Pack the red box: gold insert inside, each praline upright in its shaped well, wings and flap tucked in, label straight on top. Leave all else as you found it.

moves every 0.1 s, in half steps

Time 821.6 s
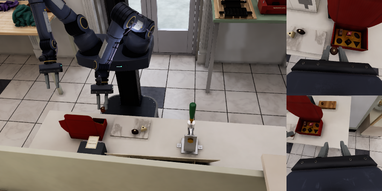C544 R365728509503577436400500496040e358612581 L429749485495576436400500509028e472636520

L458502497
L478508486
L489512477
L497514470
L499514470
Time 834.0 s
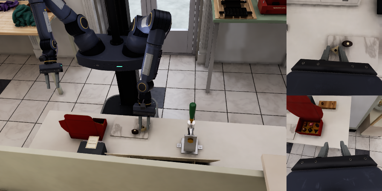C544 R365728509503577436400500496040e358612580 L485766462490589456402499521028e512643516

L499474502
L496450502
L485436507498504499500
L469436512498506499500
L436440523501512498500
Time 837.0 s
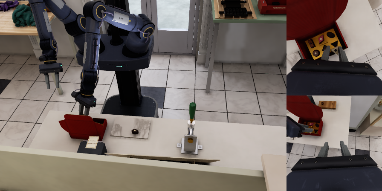C544 R365728509503577436400500496040e358612581 L404756477471589465422500563028e437639541

L477530474
L487532481
L494530491
L500528497
L502524501
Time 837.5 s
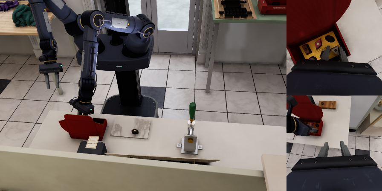C544 R365728509503577436400500496040e358612581 L401763473471589465422500563028e433647537

L502518501500500500510
L502510501500500500505
hold
hold
hold
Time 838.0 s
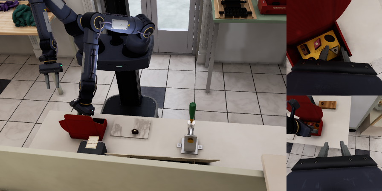C544 R365728509503577436400500496040e358612581 L401766473471589465422500563033e434649535

hold
hold
hold
L504474505
L509450509
L518436523
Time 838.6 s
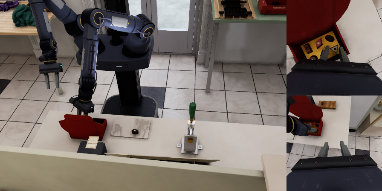C544 R365728509503577436400500496040e358612581 L402759474471589465422500563033e434645538

L533438536500498500515
L551442542499496502500
L565448540499494502500
L588468519496488502500
L603488498495482504500e658470414
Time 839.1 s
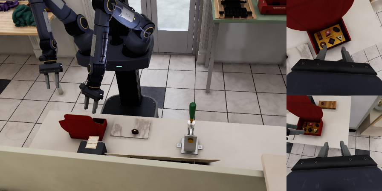C544 R365728509503577436400500496040e358612581 L418748482473588461418500558048e451628539

L621498479491476506500e683494403
L631498471488472506500e677512425
L639498472487470508500e665520452
L643498470488470506500e648522473
L638500469488472506500e623520490
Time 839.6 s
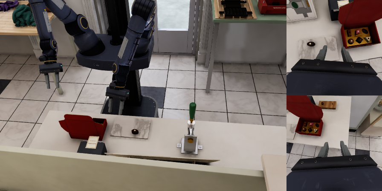C544 R365728509503577436400500496040e358612581 L449747475479582447407500538048e495630522

L634502471488472503500
L618504477490476503500
L587504482492482501500
L554508483494488501500
L524516483497494500500
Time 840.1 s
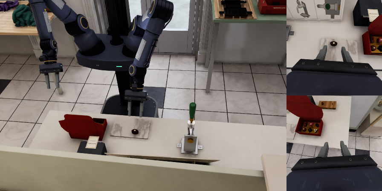C544 R365728509503577436400500496040e358612580 L475749468488577437402500519048e515634523

L507522480
L498524482
L498516486
hold
hold
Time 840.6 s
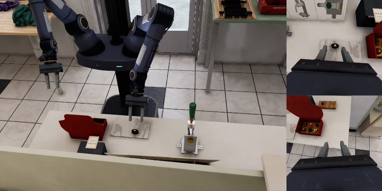C544 R365728509503577436400500496040e358612580 L476753465488577437402500519048e515639519

L500502500
L494516484499498502500
L491532469499496502500
L489540465500494500500
L489540470
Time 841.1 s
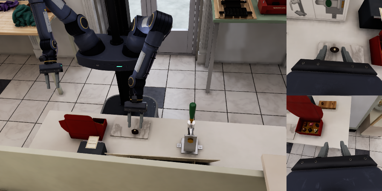C544 R365728509503577436400500496040e358612580 L474760458490577437401500516048e513645515

L494534484
L499530494500498500496
hold
hold
L500496503498500499496
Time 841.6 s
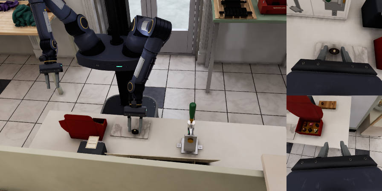C544 R365728509503577436400500496040e358612580 L473765457490577437401500515042e512651511

L500498503
L500500503500500500496
hold
L502498501499500502496
hold
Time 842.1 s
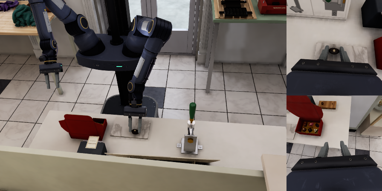C544 R365728509503577436400500496040e358612580 L473765457490576436401500515036e512651511

hold
L499498502500500500496
hold
hold
L502474501
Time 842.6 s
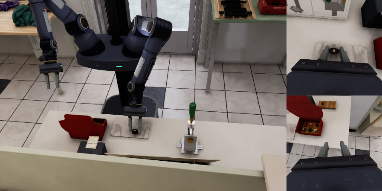C544 R365728509503577436400500496040e358612580 L473765457490577436401500515036e512651511

L499450502500502500500
L486434505500506500500e479438529
L469434509500512500500e473440530
L434434516500526500500
L404438524500538500500
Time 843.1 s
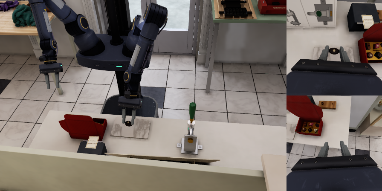C544 R365728509503577436400500496040e358612580 L463748459481576438404500529036e508638518

L383450532500544500500
L374464535500546500500
L365484536500548500500
L362500538500548500500
L372518538500546500500
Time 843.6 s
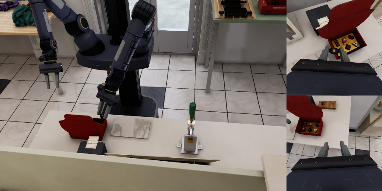C544 R365728509503577436400500496040e358612580 L429743468459577451424500565036e495634519

L384524535500542500500
L409526523500532500500
L436520510500520503500
L458516500500510503500
L471516492500506500500
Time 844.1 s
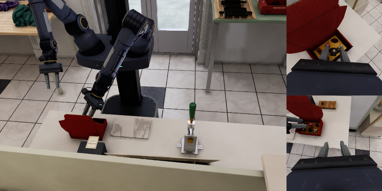C544 R365728509503577436400500496040e358612580 L410749471449577461440500580036e484642514

L474516489
L474514484
L479514485
L481512486
L489508492
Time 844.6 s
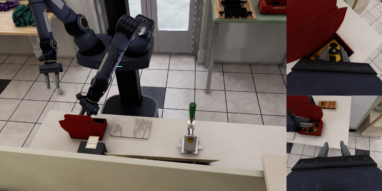C544 R365728509503577436400500496040e358612580 L404753468449577462441500580036e477646512

hold
hold
hold
hold
L485508489500498500500
L471518479500496500500
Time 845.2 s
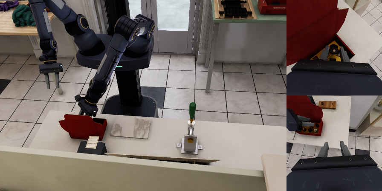C544 R365728509503577436400500496040e358612580 L401755465449577462440500580036e475648512

L469528478
L479530485499498502500
L491532491
L500528497500498500500
L502522501
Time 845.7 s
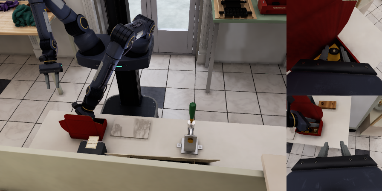C544 R365728509503577436400500496040e358612580 L397763462450577461438500579036e469656510

L502518504500500500510
L502510501500500500505
L502504501
hold
hold
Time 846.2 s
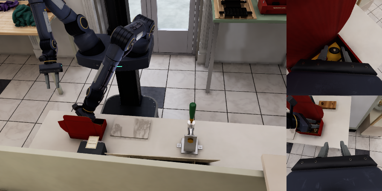C544 R365728509503577436400500496040e358612580 L397765462450577461438500579041e469658509

hold
hold
hold
L505474504
L510452507
L523438516
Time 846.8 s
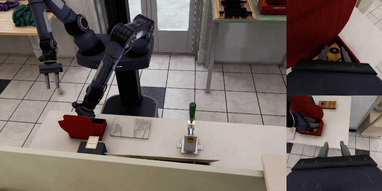C544 R365728509503577436400500496040e358612580 L398761463450577461438500579041e469654510

R503498500500498500484 L538438530500502500496
R507498480498486499500 L556436538502504497500
R510498463496472499500 L567440541506508492500
R509498457496468499500 L562456530507512487500
R509498464496470499500 L549476518508514486500
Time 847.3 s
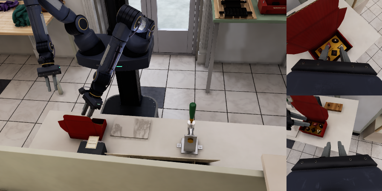C544 R367728503513576436402501481023e350617580 L412746471452580465442501582037e478636519

R510500465497472498500 L545484513509516484496e489468529
R509500467497474498500 L543484512509516484500e491474526
R509496464496474499500 L546482511509516484496e492476524
R509494457494468498500 L548478505509520487500
R513494445491460496500e387654513 L556474491507526490496
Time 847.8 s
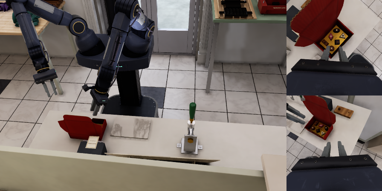C544 R369728493530574439410501456024e326637585 L423741473458588479456501590029e477629525

R513492438490454493500e409668496 L561472480505528494500
R519492430491446496500 L568464470502532497500
R518494420494436498500 L576454456500540503500
R518498414498428506500 L576448439500546507500
R515502417507430517500 L566454429499548512500
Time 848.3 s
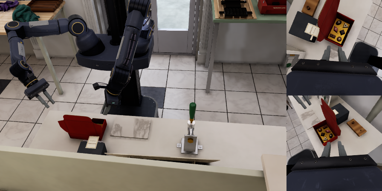C544 R371728473558570459443499418024e314677572 L441731463455589494487500599025e492630523

R510504428511438525500 L543464427501544513500
R505504442510448527500 L510478431501538513500
R504506461508462523500 L485492445500528510500
R508512479506480516500 L481508469500516507500
R511518491501492508500 L480516490
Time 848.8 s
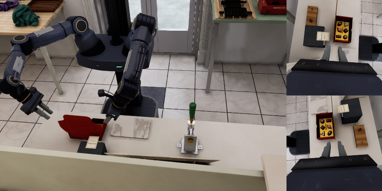C544 R374730459555583490481500402024e331679544 L444727447447584509517500599025e495646511

R514522495 L482522502
R512518497 L485518504
R507510500 L493510503500500500500
R503502502 L499502502
hold
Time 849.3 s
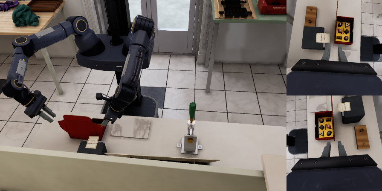C544 R376734459554584490483500402024e333681542 L441731447447584510517500598025e493648510

hold
R510514500 L492514504
R520530500 L481532506
R528542498 L473542507500502500500
R527540500 L473540507
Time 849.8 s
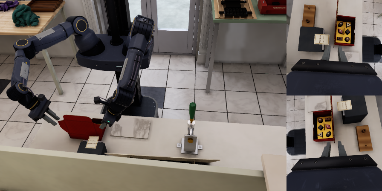C544 R379739458554584490482500402024e334684541 L437737448447584510518500598025e491651508

R526538501 L475536507
R520528500500502500495 L481530506499500502495
R512516501 L489516505
hold
L502498501500500500495
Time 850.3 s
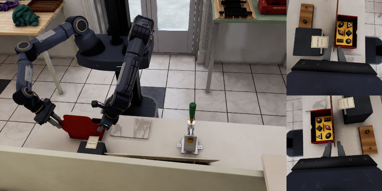C544 R383746458554584490482500402019e335687540 L433743449446584510518500598015e489655507

R502498501500500500495
R502498501 L502498501500500500495
R502498501500500500496
L502498504500500500497
R500498503500500500497
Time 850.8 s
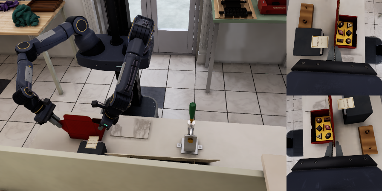C544 R383746458554584490482500402003e335687540 L433743449446584510518500598002e489655507

L500498503500500500497
R502498501499500502497
hold
R502498504500502500500 L502498501500498500505
R501498506500510500505 L502498504500490500500
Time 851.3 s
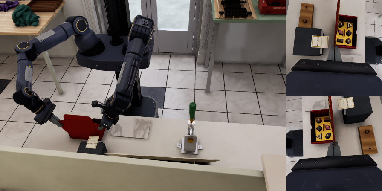C544 R383746458554584489480500402001e335687540 L433743449446584510517500598001e489655507

R503498507500520500490 L501498506500480500500
R503498510500534500500 L502498511500464500500
R506498512502548501500 L501498513500452500500
R507498515502560501505 L498498516500442500500
R509500514500568500490 L498498516500432500500
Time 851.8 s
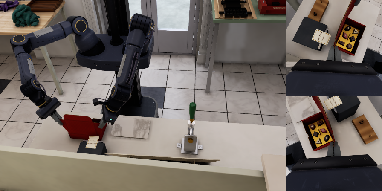C544 R384746460545584469443500418001e328681548 L433743451447584488477500597001e491645512

R512500514500572503500 L494498518500428500500
R513500512502570501500e541378490 L494498515500430500500
R515502511502564501500e575364475 L493498513498436499500
R511502508503558502500e599376465 L492500511500444500500
R510502507503552502500e610400463 L491500509500448500524
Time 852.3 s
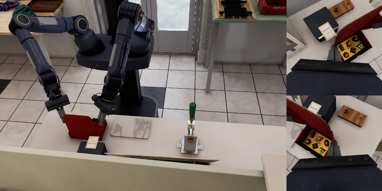C544 R387745462522583449408500461001e339651546 L431743454462584461427500569001e480634520

R511502505503550502500e622416464 L491498506502452501500
R509502504503550502500e619438468 L490498507500454503500
R509504504502550501500e598464474 L487500508503460512500
R511504505499550502500 L482498512508466526500
R510504507496546502500 L482500514509474536500
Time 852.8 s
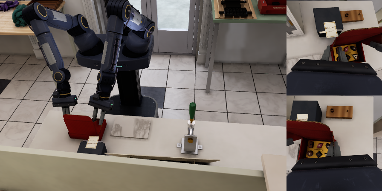C544 R390745463498583444400500504001e366636540 L428743456469582452408487537026e467631526

R510506507492538501500 L482500514504482540500
R507508510486526502500 L488502516497492535500
R505512514476514505500 L494502518487502528500e647576446
R504516518468504507500 L495504524478506521500e628590456
R503518520460500508500 L497508525472504515500
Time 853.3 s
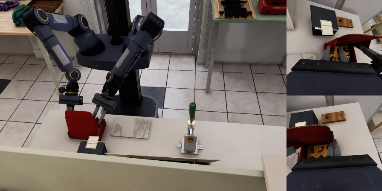C544 R391747466486568428402500520001e366641536 L426744461452567444413468536026e503646512

R504520518456500510500 L500514524470502511500
R506522516453500511500 L501520526467504508500
R504524515451500509500 L501524526466502510500
R504524515451500509505e517606456 L501526523467502511500
R503524512457502508500e527604463 L500524520470502508500
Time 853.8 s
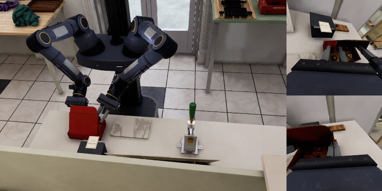C544 R392753470482529406402501519001e364664526 L427750466447544428415473546026e517671506

R504520508463502508500e519598474 L501522516474502506500
R503516507471500506500e505584486 L499518512479502505500
R499512504479500505500e494562495 L500514507486500502500
R499506504489500502500e490536500 L506504512492500501500
L522490528
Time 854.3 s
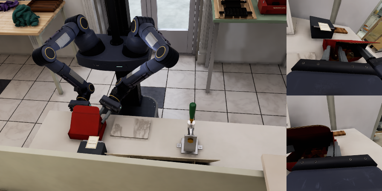C544 R393756471482509402402502518001e366683522 L428754468445533423416477550026e519684506

L537480544500502500515
R499500502502502501500 L545476550500506497500
L539470545500518493500
L520464527500538483500
L503458512499556474500
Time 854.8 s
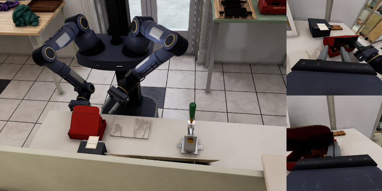C544 R393756472481509402402501519001e365683522 L436746479434537434426484565041e530672512

L496458505499564470500
L498462503501566468500
L498466503502562470500
L504470498499558470500
L499472494499554474500e542574510
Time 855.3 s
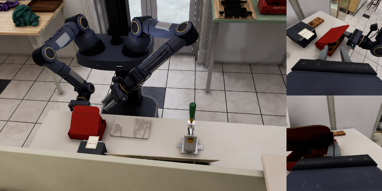C544 R393756472481509402402501519001e365683522 L436737479422557475469499595041e544666523

L480474490499552477500
L447480489501548478500
L424492479500540480500
L411498473500536483500
L409502472501532486500e388526439
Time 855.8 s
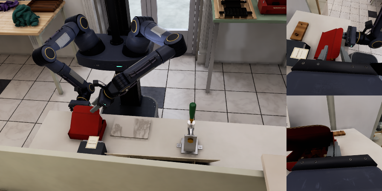C544 R393756472481509402402501519001e365683522 L420734473429570505507501600041e530673511

L425506481499526487500e406526457
L449512495499518492500e431516473
L477518508498508496500e473510490
L496526516494502498500
L502532521489500502500
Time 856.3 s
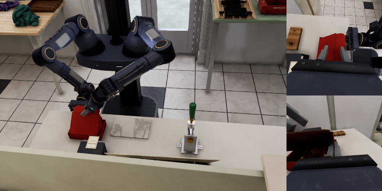C544 R393756472481509402402501519001e365683522 L411739473434574510519503598040e516677505

L504538518480498503500
L503538507476500505500
L500534490475500504500
L497528480472500505500
L498512479474500506500
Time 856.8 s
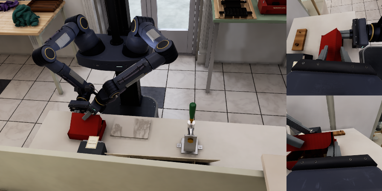C544 R392756471481509402402501519001e365683522 L411746472431572496518522596041e518678506

L499504487480500503500
L501500491489500502500
hold
hold
hold
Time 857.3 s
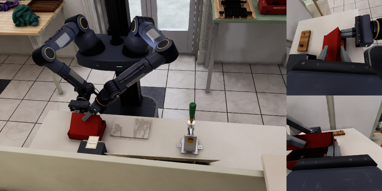C544 R392756471480510402402501520001e365683522 L411747470430570490518531593041e519677506

L501498513512498497500e498506499
L502494524524498495500e497510498
L501486526525500496500e497510498
R500498503498498499513 L502482521521500495500
L501488516512500497500
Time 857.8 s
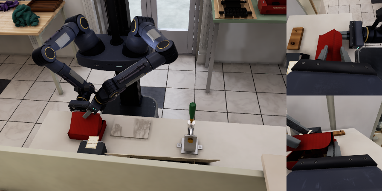C544 R393756471481509402402501519001e365683522 L412745475433574502518513598041e519678506

L500494507
hold
hold
hold
R501498506
R504496525
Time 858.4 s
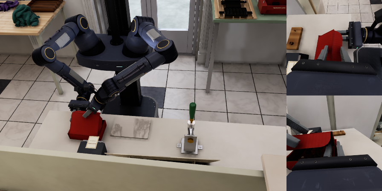C544 R393756472481509402402501519014e365683522 L411744475433574503518512598041e518677506

R507494545e485512504
R505492555503496502500e470512511
R497490549508488506500e466486513
R478486534518470513500
R459478515529454518495
